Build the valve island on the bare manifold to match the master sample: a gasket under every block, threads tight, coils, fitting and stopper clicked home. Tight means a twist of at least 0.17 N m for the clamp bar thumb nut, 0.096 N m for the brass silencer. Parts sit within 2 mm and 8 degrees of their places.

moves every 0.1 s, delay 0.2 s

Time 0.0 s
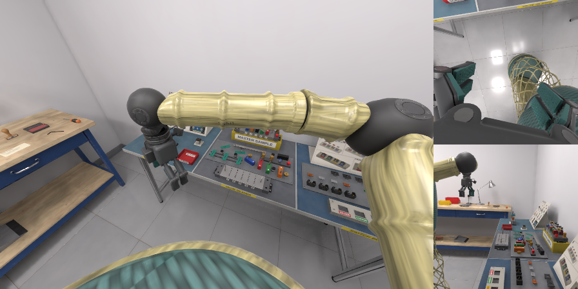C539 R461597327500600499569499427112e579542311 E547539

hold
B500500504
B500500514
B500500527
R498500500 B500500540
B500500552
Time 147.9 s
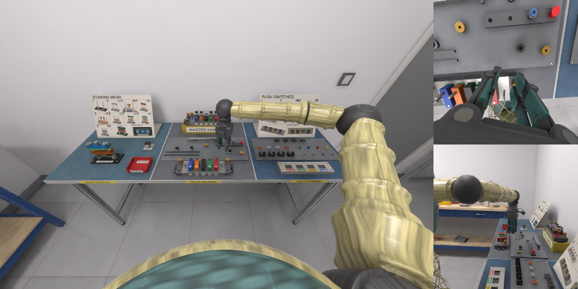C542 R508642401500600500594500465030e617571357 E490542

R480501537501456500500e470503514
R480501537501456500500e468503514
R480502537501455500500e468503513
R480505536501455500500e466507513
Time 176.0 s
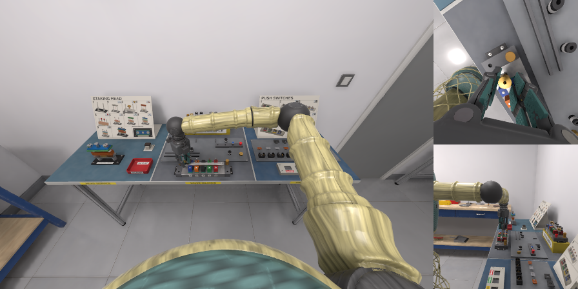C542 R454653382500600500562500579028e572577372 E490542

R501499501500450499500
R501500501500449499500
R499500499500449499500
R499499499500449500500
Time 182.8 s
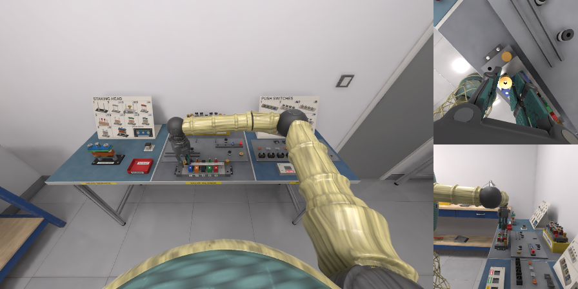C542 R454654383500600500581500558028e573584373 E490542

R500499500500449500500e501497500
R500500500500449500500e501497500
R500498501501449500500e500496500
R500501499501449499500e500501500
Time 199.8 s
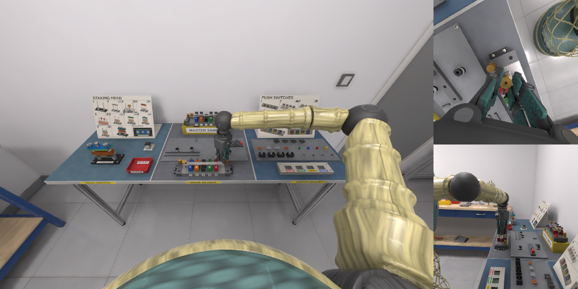C542 R506647383501600500438501421020e621570354 E490542

hold
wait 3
R499501499
R499503499
R499504499
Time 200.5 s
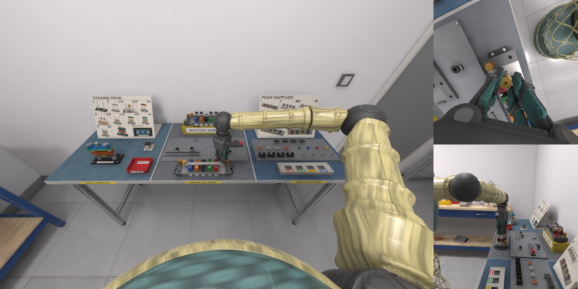C542 R506647383501600500440500420020e621570355 E490542

R499505499
R499505500
R500505500
R500505500
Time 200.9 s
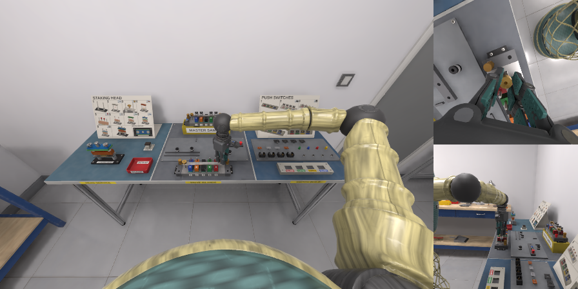C542 R506649383501600500440500420020e620571355 E490542

R500505499
R500503499
R500502499500499500500
hold
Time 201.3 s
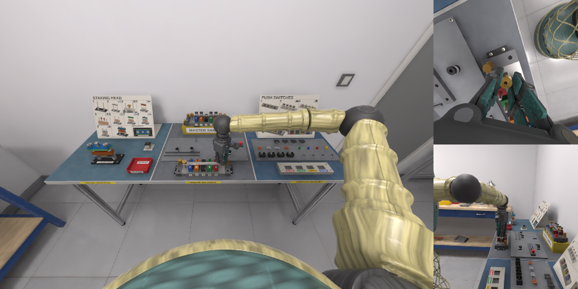C542 R506651383500600500440500420020e620572355 E490542

hold
R500502499500522500500e500504500
R500502499500543501500
R500502499500551501500e500503500
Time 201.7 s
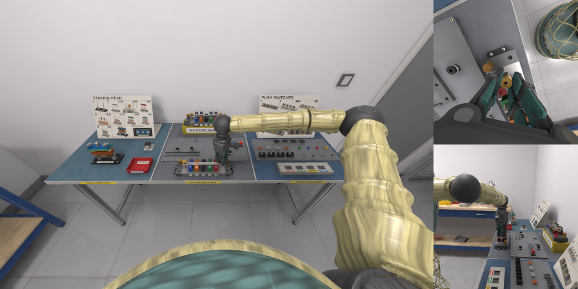C542 R506651383500600500438500422020e620572355 E490542

R500502499500552501500e500504500
R500502499499553501500
R500502499499552501500e500503500
R500502499500552500500
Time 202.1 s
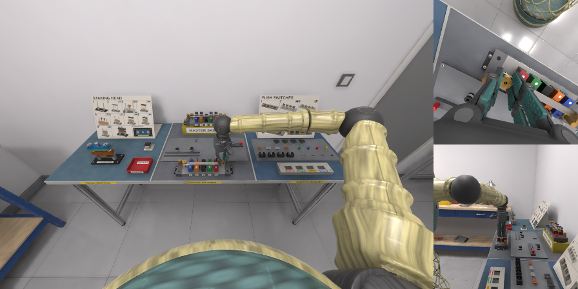C542 R506651383500600500401500486020e621572355 E490542

R500502499500552500500e501503500
R500502499500552501500
R500502499500552501500e502504499
R500502499500552501500
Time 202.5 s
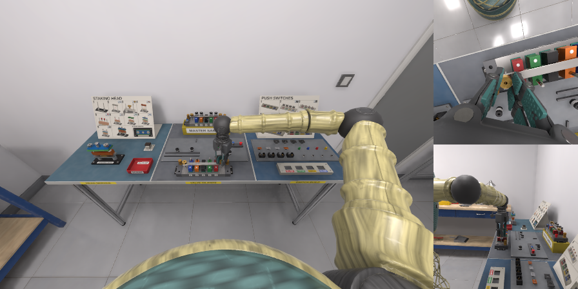C542 R506652383500600500419500559020e621573355 E490542

R500502499500552500500e500502500
R500502499500552500500e501504500
R500502499500552501500
R500502499500553501500e500502500
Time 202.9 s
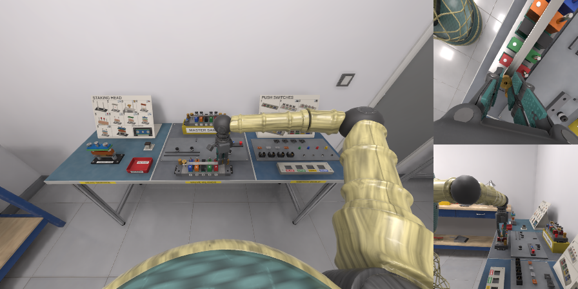C542 R506651383500600500474500597020e621573355 E490542

R500502499500552501500
R500502499499551501500e499503500
R500502499499552501500e499504500
R500502499499552501500e499504500
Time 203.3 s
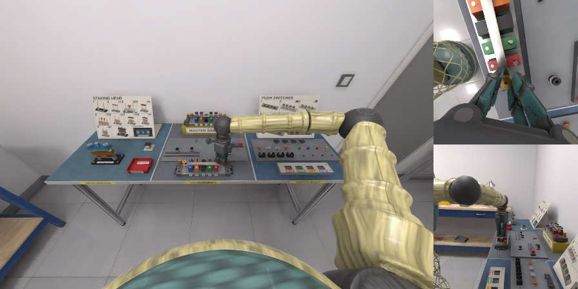C542 R506652383500600501557500582020e621574355 E490542

R500502499500552501500e500503500
R500502499500552501500
R500502499499552501500e499502500
R500502499499552501500e499505500
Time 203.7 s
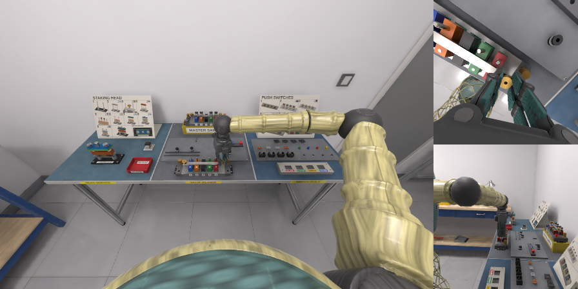C542 R506652383500600501598500519020e621575355 E490542

R500502499500552501500e499504500
R500502499500552501500e500501500
R500502499500552501500e502503499
R500502499500552501500e499503500
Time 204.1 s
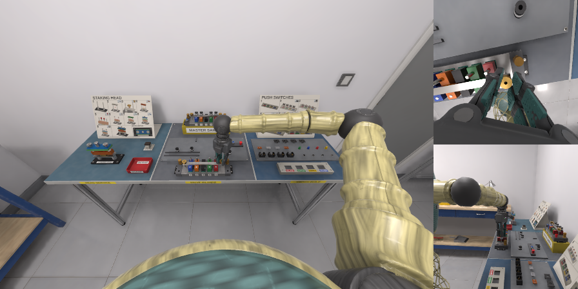C542 R506651383500600500589500454020e621574355 E490542

R500502499500552501500e499504500
R500502499500543501510
R500502499500523500508
hold
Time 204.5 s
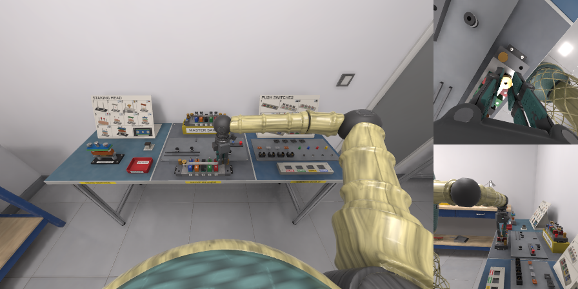C542 R506651383500600500523500403020e621575355 E490542

hold
R499499500500490500500e500503500
R499499500500470500500
R500500500500455500500e502500499
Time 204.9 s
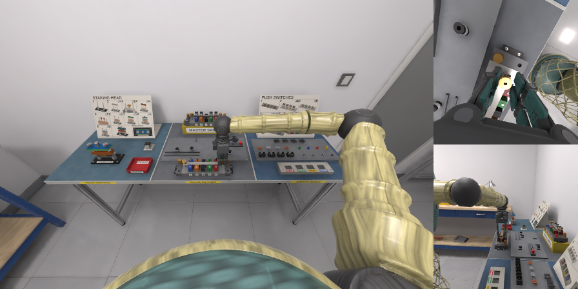C542 R506652383501600500512500401028e621575355 E490542

R500500500500450500500
R500500499500449499500e500500500
R499500499500449499500
R499500500500449499500e501500500
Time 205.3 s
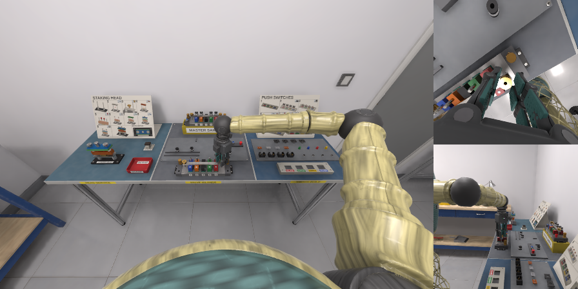C542 R506652383500600500571500430028e621574355 E490542

R500499500500449500500
R500500500500449500500e499500500
R500500500500449499500e498501501
R499499500500449499500e498500501
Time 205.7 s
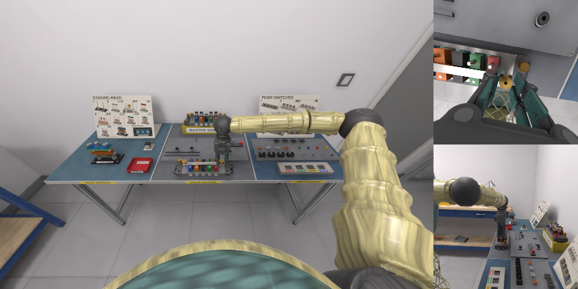C542 R506652382500600500600500499028e621574355 E490542

R499499500500449499500e501499500
R500501499500449499500
R500499500500449500500e499498500
R499500500500449500500e500501500
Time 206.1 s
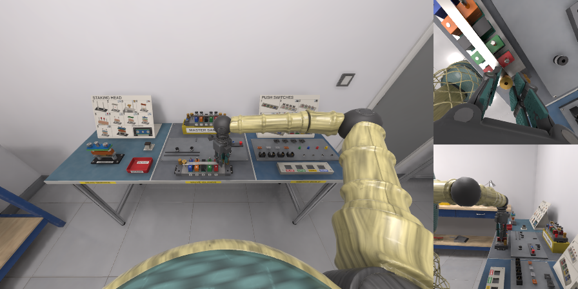C542 R506652383500600500579500561028e621574355 E490542

R500500500500449500500e499500500
R500499500500449499500e500498500
R500500499500448499500
R499499500500449500500e500500500
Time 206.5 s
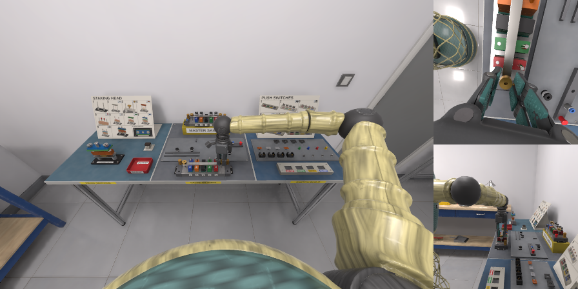C542 R506652383500600500506500600028e621573355 E490542

R499500500500449500500
R500501500500449499500e501499500
R500499500501449499500e500501500
R500500499500449500500
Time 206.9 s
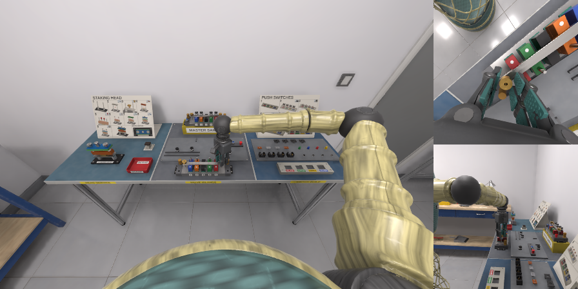C542 R505652383500600500434500575028e621573355 E490542

R500500499500449500500e499499500
R500500500500450499500e501501500
R499500500500450499500
R499500500500449500500e500498500
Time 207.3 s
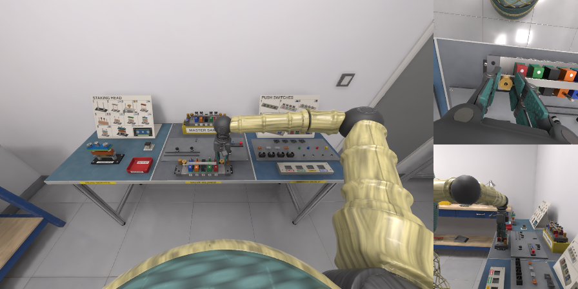C542 R506652383500600500402500518028e621573355 E490542

R499499500500449500500e502501499
R500500499500449500500e499502500
R500500500500449499500e501500500
R500499500500460499500
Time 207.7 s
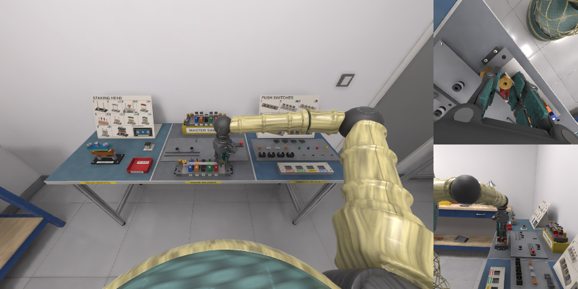C542 R506652383500600500422500438028e621572355 E490542

R499500499500480500500
hold
hold
R500500500500508500485
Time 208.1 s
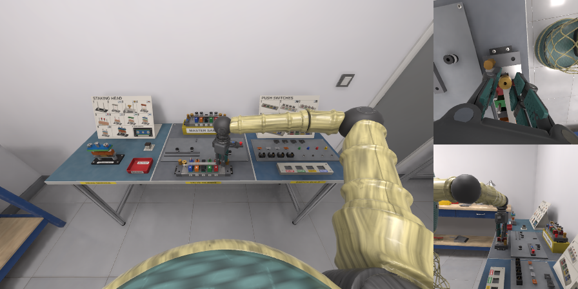C542 R506653382500600500458500409028e621573355 E490542

R500500500500518500500e500502500
R499500500500533500500
R499500499500545500500e501502500
R499500499500551500500
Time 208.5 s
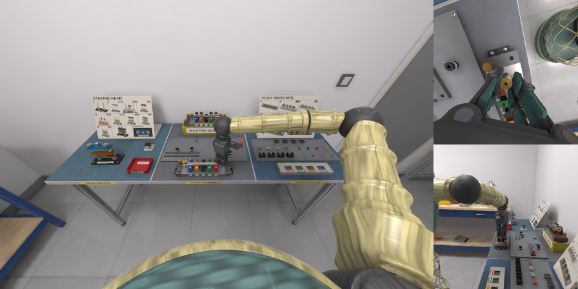C542 R506653383500600500442500419020e621573355 E490542

R500500499500552501500e502503499
R500500499500552501490
R500500499500553501500e502503499
R500500499500552500500
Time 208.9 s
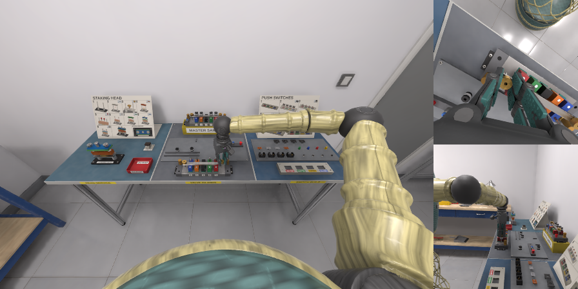C542 R506652383500600500402500481020e621573355 E490542

R500500499500552501500e499502500
R500500499500552501500e502503499
R500500499500552501500e502503499
R500500499500552501500e499502500
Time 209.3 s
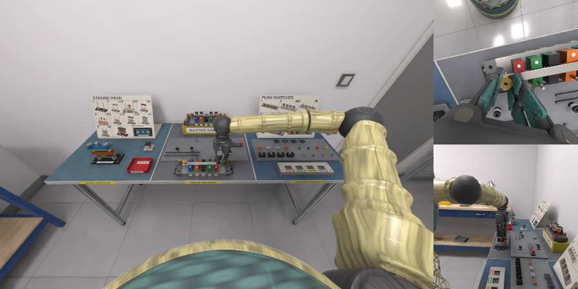C542 R506652383500600500417500556020e621573355 E490542

R500500499500553500500e501502500
R500500499500552500500
R500500499500552501500e502501499
R500500499500552501500
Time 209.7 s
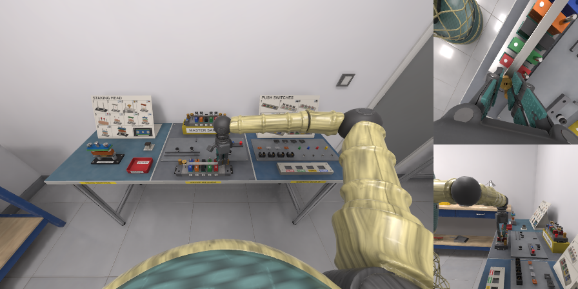C542 R506653383500600500481500598020e621574355 E490542

R500500499500552501500e502502499
R500500499500552500500e500503500
R500500499500552500500
R500500499500552501500e502502499
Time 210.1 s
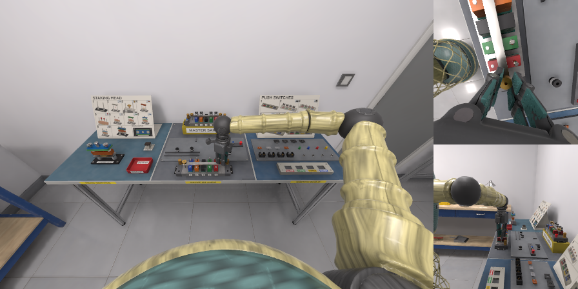C542 R506652383500600500555500583020e621574355 E490542

R500500499500552501500
R500500499500552501500e500503500
R500500499499552501500
R500500499499552501500e502503499
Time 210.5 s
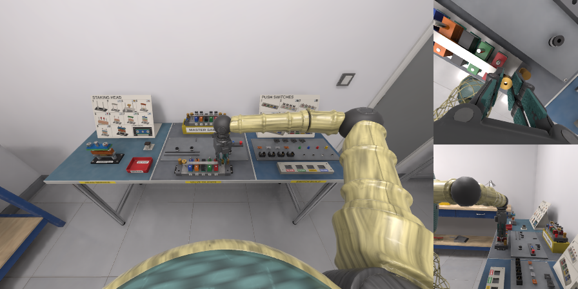C542 R506652383500600501598500521020e621573355 E490542

R500500499500552501500
R500500499500552501500e502503499
R500500499500552501500e502504499
R500500499500553501500
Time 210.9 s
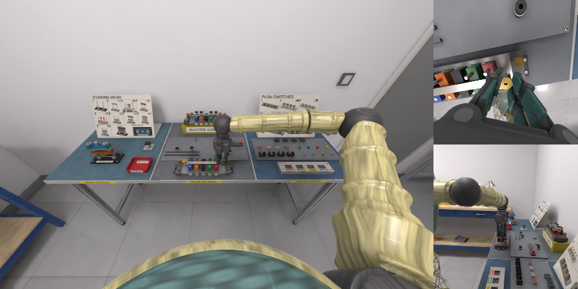C542 R506651383500600500584500446020e621574355 E490542

R500500499500553501500e502502499
R500500499500542500510
R500500499500521500508
hold
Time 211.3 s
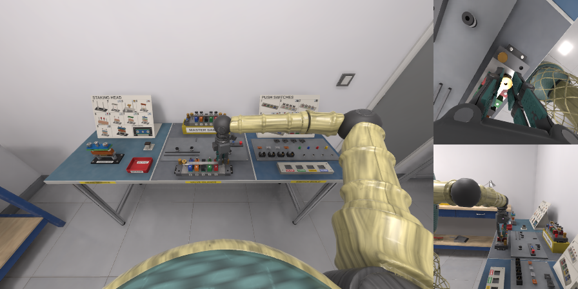C542 R506652383500600500523500403020e621575355 E490542

hold
R499500500500491500500e500502500
R499500500500471500500e500501500
R499500500500455500500e500500500
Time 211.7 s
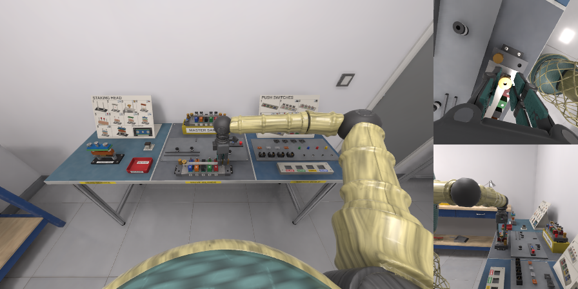C542 R506652383500600500514500401028e621575355 E490542

R500499500500449500500e502499499
R500500499500449500500e502500499
R500499500500449499500e501499500
R500499500500449499500
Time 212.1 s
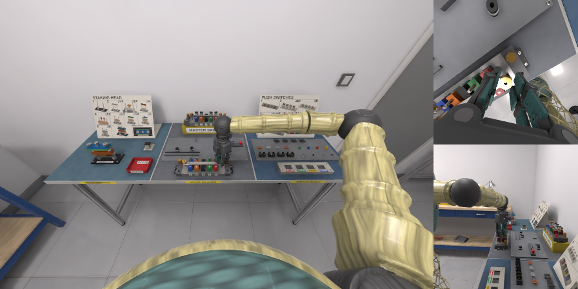C542 R506652383500600500571500430028e621575355 E490542

R499500500500449499500e498499501
R499500500500449500500
R500500500500449500500e499500500
R500499500500449500500e499500500
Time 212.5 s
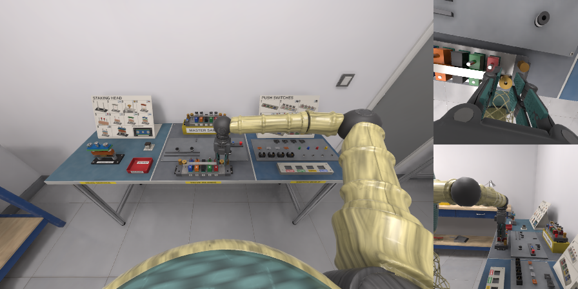C542 R506652383500600500600500498028e621575355 E490542

R499499499500449499500e501500500
R499499500501449499500
R499500500500449500500e500499500
R500500499500449500500
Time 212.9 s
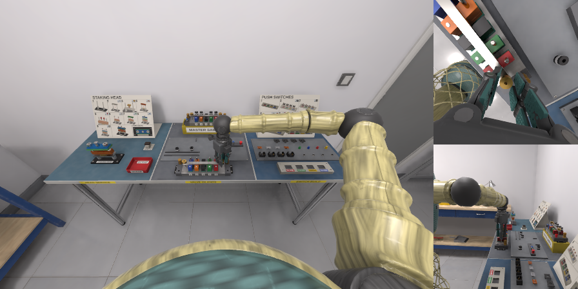C542 R506652382500600500573500568028e621574355 E490542

R501500500500449499500e500499500
R500499500500449499500e501501500
R499501499500449499500
R499500500500449500500e500498500
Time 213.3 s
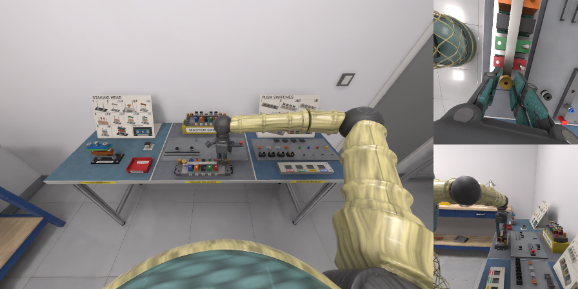C542 R506652383500600500515500599028e621573355 E490542

R499499500500449500500e500501500
R500500500500449500500
R500500500500449499500e501499500
R500499500500449499500
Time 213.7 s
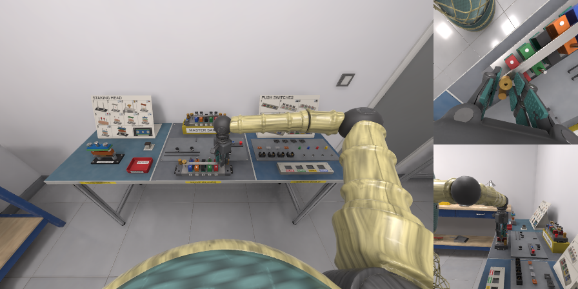C542 R505652383500600500442500581028e621573355 E490542

R499500499500449500500e500501500
R499500500500450500500
R500500500500449500500e499500500
R500499500500449500500e502501499
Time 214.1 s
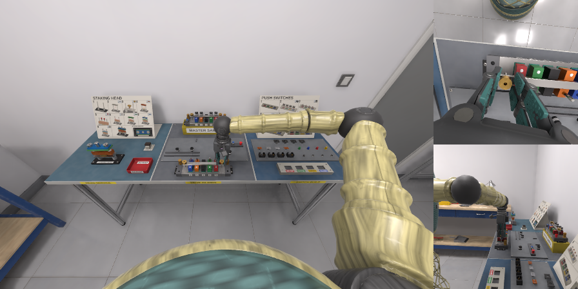C542 R506653382500600500400500509028e621573355 E490542

R500500499500449500500e502501499
R500500500501449499500e500498500
R499500500501449499500e498500501
R499499500500461500500
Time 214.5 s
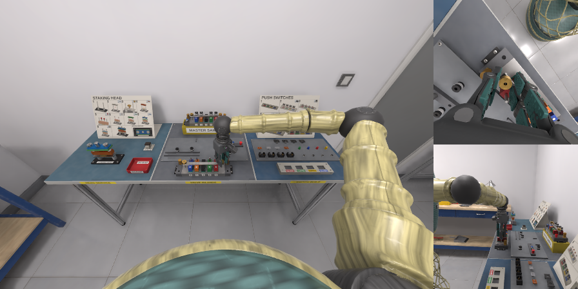C542 R506652383500600500422500438028e621573355 E490542

R500500499499481500500
hold
hold
hold
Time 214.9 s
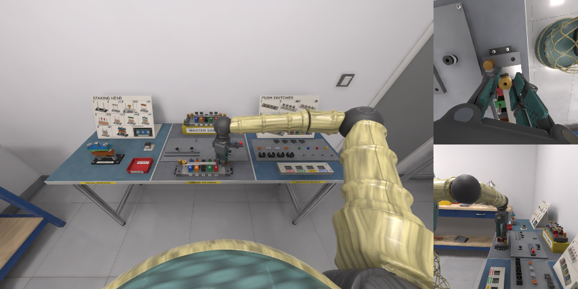C542 R506653382500600500457500409028e620573355 E490542

R499499500501508500485
R499499500500518500500e500501500
R499500500500532500500e501503500
R499500499500545500500
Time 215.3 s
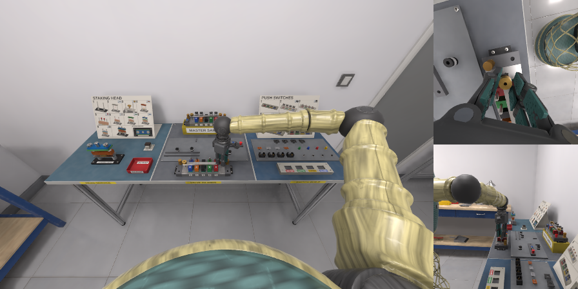C542 R506653383500600500450500413021e620572355 E490542

R500500499500551501500e502501499
R500500499500551501500e502504499
R500500499500551500490e500503500
R500500499500552500500
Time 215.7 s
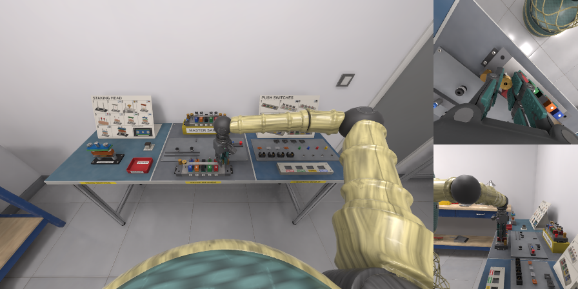C542 R506653383500600500411500454020e621573355 E490542

R499500499500553501500e502502499
R500500499500553501500
R500500499500552501500e500503500
R500500499500552501500
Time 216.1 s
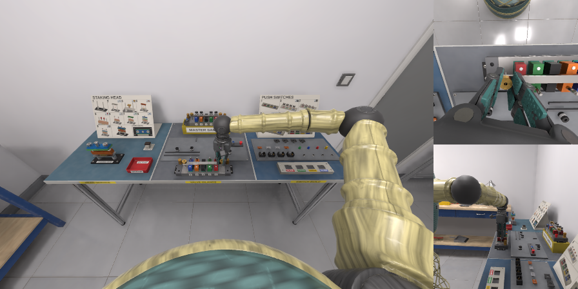C542 R506652383500600500404500529020e621572355 E490542

R500500499500552501500e502502499
R500500499500552501500e502504499
R500500499500552501500
R500500499500552501500e499502500
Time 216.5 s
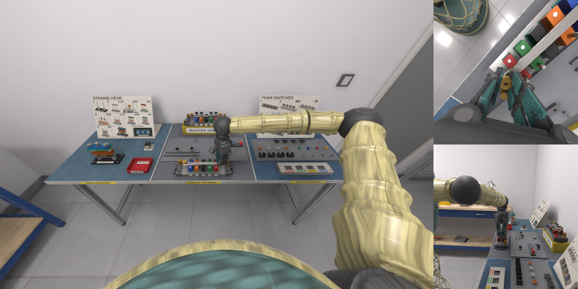C542 R506652383500600500462500592020e621573355 E490542

R500500499500552500500
R500500499500553500500e500502500
R500500499500553501500e502504499
R500500499500552501500
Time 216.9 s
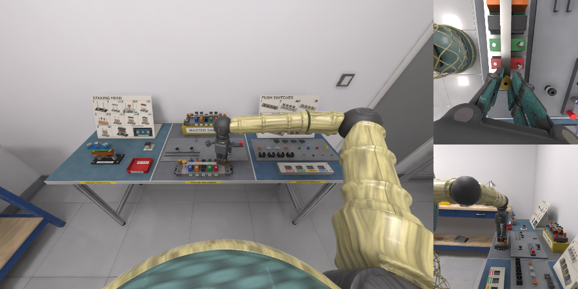C542 R506653383500600500538500593020e621574355 E490542

R500500499500551501500e499502500
R500500499500551500500
R500500499500552501500e502503499
R500500499500552501500e500503500
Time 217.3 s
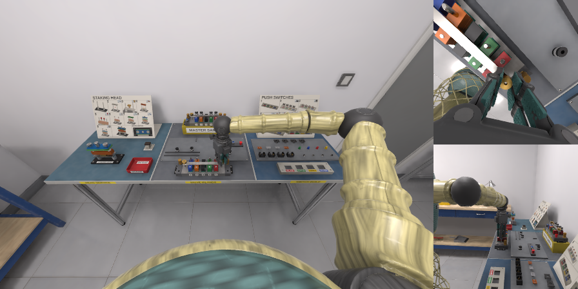C542 R506652383500600500592500539020e621574355 E490542

R500500499500552501500e500503500
R500500499500552501500e502503499
R500500499500553501500
R500500499500553501500e502502499
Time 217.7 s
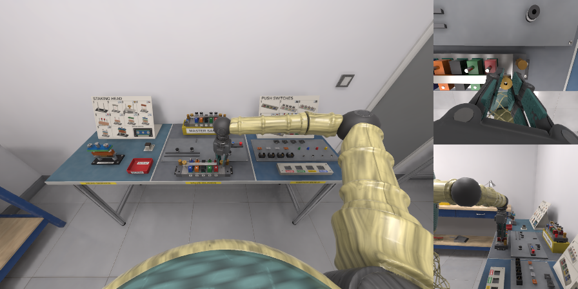C542 R506654383501600500596500472020e621576355 E490542

R500500499500552501500
R500500499500552501500e502504499
R500500499500542501510
R500500499500522501508
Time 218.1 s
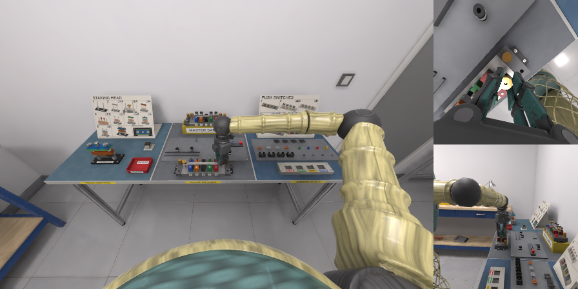C542 R506652383501600500540500408020e621575355 E490542

hold
hold
R499500500500490500500
R499500500500470500500e500501500
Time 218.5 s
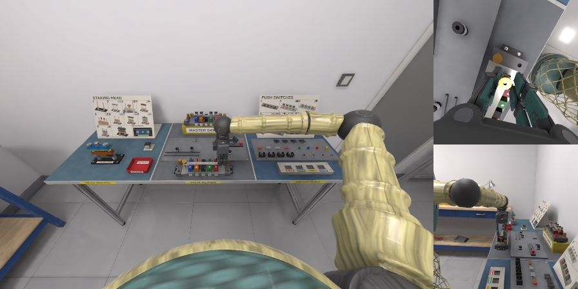C542 R506653383500600500511500401028e621576355 E490542

R500500500500455500500e499501500
R500500499500450499500e501499500
R500499500500449499500e501499500
R499500500500449500500
